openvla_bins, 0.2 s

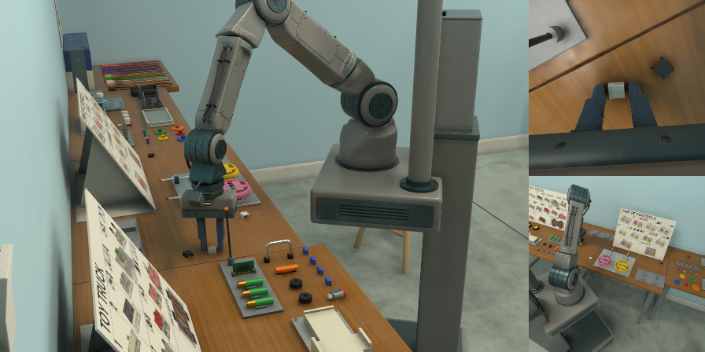R -113 148 1415, 4 93 36, -99 0 11, 26. Base. Camera 674, -3 -93 -37

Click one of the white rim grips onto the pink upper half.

128 128 129 128 128 128 28 128 128 128
